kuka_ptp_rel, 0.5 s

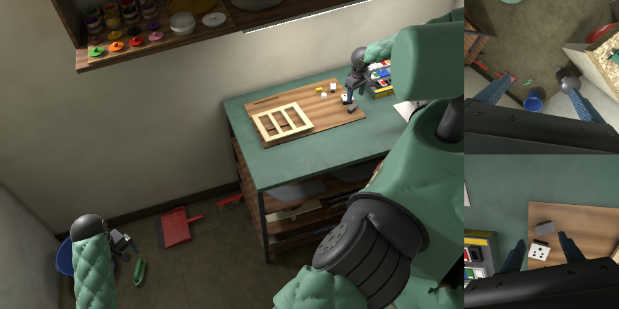R joints 14 89 -48 103 79 -57 33, 520 -697 919, 0 -1 -100, 27 96 0, 62. L joints 28 68 -30 112 72 -97 32, 649 499 1094, 0 0 -100, 0 100 0, 110. Torso joints 886. Base. Camera 16 539 2076, 49 -43 -76, -76 -64 -12

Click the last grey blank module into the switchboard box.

R: PTP_REL {A1 -0.13, A2 -1.23, A3 -0.07, A4 -0.38, A5 -0.98, A6 -0.41, A7 -2.61}
L: PTP_REL {A1 -0.05, A2 0.05, A3 0.02, A4 0.05, A5 0.02, A6 0.05, A7 0.01}
